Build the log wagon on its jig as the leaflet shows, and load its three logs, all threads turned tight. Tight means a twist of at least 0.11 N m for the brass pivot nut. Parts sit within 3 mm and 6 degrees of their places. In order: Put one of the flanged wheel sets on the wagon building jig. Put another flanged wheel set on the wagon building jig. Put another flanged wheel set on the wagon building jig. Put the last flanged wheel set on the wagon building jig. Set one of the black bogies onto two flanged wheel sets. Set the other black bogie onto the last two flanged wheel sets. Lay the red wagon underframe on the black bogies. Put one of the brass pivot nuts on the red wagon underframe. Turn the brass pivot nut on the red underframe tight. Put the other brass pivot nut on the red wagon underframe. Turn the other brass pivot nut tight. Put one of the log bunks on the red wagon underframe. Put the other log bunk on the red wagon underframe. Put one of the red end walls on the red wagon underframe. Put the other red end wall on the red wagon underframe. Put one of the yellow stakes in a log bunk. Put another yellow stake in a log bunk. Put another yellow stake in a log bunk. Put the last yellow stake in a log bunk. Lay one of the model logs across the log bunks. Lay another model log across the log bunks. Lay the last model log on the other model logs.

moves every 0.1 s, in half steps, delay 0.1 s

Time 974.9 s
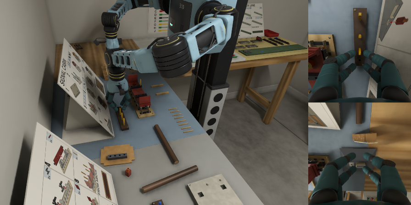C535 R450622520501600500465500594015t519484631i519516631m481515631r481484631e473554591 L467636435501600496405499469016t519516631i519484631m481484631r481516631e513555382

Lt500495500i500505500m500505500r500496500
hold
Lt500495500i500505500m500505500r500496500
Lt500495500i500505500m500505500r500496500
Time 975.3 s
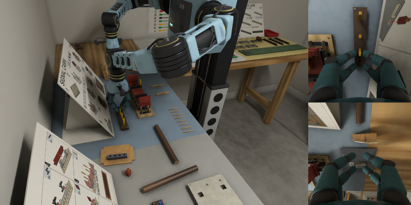C535 R450622520501600500465500594015t519484631i519516631m481515631r481484631e473554591 L467636435500600496405499469010t519512631i519487631m481487631r481514631e513555382

Lt500495500i500505500m500505500r500496500
Lt500495500i500505500m500505500r500496500
Lt500500499i500501500m500505500r500496500
Lt500501499i500500499r500496500
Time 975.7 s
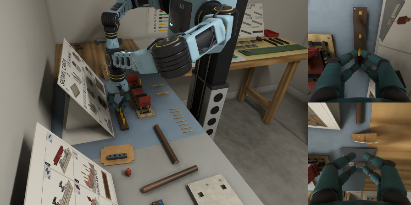C535 R450622520501600500465500594015t519484631i519516631m481515631r481484631e473554591 L467636435500600496405499469002t519508632i519490632m481493631r481510631e513555382

Lr500496500
Lt500497499i500505498m500503498r500498499
Lt500494498i500510496m500508496r500494496
Lt500493498i500511496m500509496r500493496
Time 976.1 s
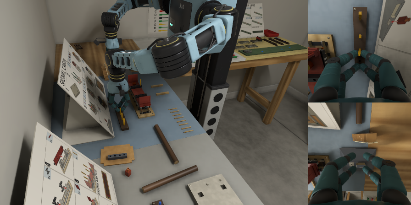C535 R450622520501600500465500594015t519484631i519516631m481515631r481484631e473554591 L467636435500600496405499469003t519509631i519490631m481494632r481508631e513555382

hold
hold
L501488498
L502474501
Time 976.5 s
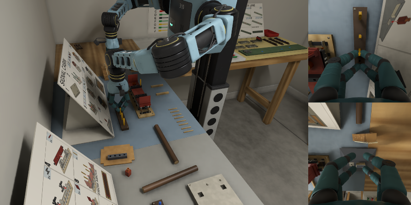C535 R450622520501600500465500594015t519484631i519516631m481515631r481484631e473554591 L467636435500600496405499469000t519508631i519491631m481496631r481508630e513555382

L503454508e496472499
L507440522e493470502
L517434557503500500500e480470514
L525436593
